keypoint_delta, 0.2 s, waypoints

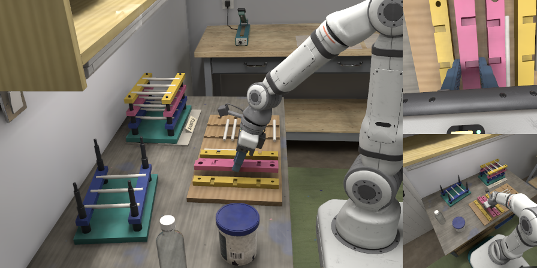R 61 650 983, -33 94 5, 15 0 99, 28. Base. Camera 706, -3 49 87, 100 6 0

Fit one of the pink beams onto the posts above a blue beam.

R486483491502500533496500477 B500500500
